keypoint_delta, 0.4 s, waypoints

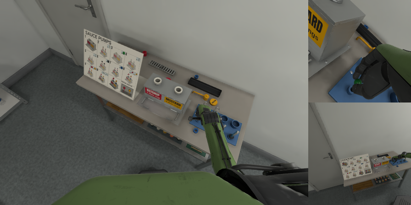R 262 803 367, 0 100 0, 26 0 97, 9, tips 15 34 124, 24 58 125, 6 60 125, -10 42 57. Base. Camera 865, 0 87 50, 100 0 0

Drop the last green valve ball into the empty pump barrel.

R459426547510499509501499492t500506498i499497499m500497499r500501499 B500500500
